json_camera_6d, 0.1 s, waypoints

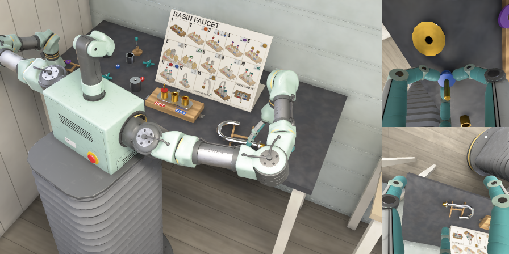R 270 34 1532, -3 71 70, -80 -45 41, 142, tips 0 -82 147, 71 41 147, -71 41 147. L -615 -203 2093, -3 71 71, 27 -68 69, 24, tips 0 22 132, 16 -9 132, -17 -9 132. Base. Camera 2205, 3 -71 -71
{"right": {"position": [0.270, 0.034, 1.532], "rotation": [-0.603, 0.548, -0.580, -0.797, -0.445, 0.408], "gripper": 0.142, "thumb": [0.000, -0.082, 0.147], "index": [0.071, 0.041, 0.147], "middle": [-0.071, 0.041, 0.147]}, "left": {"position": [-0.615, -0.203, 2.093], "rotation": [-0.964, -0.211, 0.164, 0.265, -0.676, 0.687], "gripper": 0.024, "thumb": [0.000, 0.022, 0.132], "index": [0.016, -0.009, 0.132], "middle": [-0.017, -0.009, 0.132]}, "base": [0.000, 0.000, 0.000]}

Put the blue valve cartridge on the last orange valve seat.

{"right": {"position": [0.271, 0.034, 1.532], "rotation": [-0.603, 0.549, -0.579, -0.797, -0.445, 0.408], "gripper": 0.142, "thumb": [0.000, -0.082, 0.147], "index": [0.071, 0.041, 0.147], "middle": [-0.071, 0.041, 0.147]}, "left": {"position": [-0.614, -0.225, 2.072], "rotation": [-0.963, -0.211, 0.164, 0.266, -0.677, 0.687], "gripper": 0.009, "thumb": [0.000, 0.018, 0.130], "index": [0.010, -0.006, 0.128], "middle": [-0.010, -0.006, 0.128]}, "base": [0.000, 0.000, 0.000]}
